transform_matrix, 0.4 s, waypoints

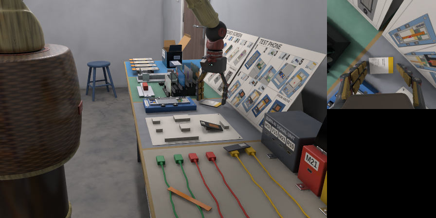R 701 244 823, 0 0 -100, 76 -65 0, 96. Camera 377 -912 1217, 10 93 -35, 99 -10 0
matrix: 0.655 0.756 -0.004 0.701 0.756 -0.655 -0.003 0.244 -0.005 -0.001 -1.000 0.823; gripper: 0.096

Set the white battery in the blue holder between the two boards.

matrix: 0.655 0.756 -0.001 0.700 0.756 -0.655 -0.002 0.244 -0.002 0.000 -1.000 0.817
